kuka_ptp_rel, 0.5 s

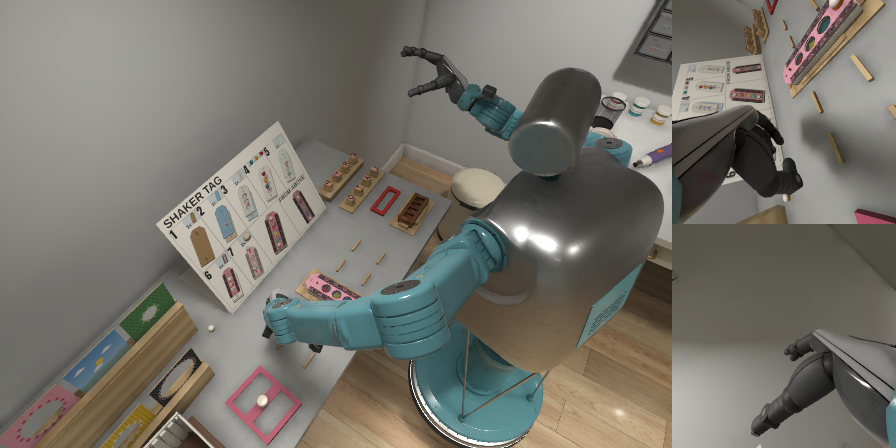R joints 85 9 -53 131 -7 -86 128, 502 58 423, 52 85 5, 80 -51 33, 96, tips 15 -12 123, 21 106 124, 4 106 125. L joints 42 133 -75 115 3 19 47, 321 594 63, 23 43 -87, -75 65 12, 15, tips 17 -26 106, 17 -68 108, 6 -43 74. Torso joints 179. Base. Camera -120 711 975, 50 -36 -79, -58 -82 0

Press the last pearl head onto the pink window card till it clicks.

R: PTP_REL {A1 0.03, A2 -0.03, A3 -0.01, A4 0.03, A5 -0.01, A6 -0.06, A7 -0.01}
L: PTP_REL {A1 -17.05, A2 -7.85, A3 10.67, A4 -26.83, A5 6.57, A6 14.98, A7 17.90}
L: GRIP(15.0)
